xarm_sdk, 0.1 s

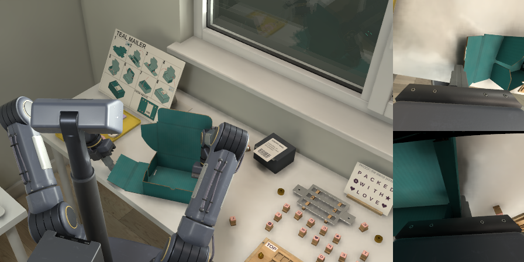R 448 -156 22, -40 -1 -92, 3 -100 0, 9. L 485 224 27, 0 -44 -90, 1 -90 44, 0. Base. Camera -648 -436 1343, 72 21 -66, 28 -96 0
right.set_servo_cartesian([447.6, -156.3, 21.5, 179.7, 23.3, 1.3])
right.set_gripper_position(72)
left.set_servo_cartesian([484.7, 224.1, 27.5, 154.1, 0.1, 0.5])
left.set_gripper_position(0)
base.move(0.0, 0.0, 0.0)

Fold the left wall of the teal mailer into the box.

right.set_servo_cartesian([445.5, -155.9, 17.8, 179.8, 25.0, 1.5])
right.set_gripper_position(60)
left.set_servo_cartesian([484.9, 211.9, 46.7, 154.1, 0.0, 0.5])
base.move(-0.1, 0.1, 0.0)
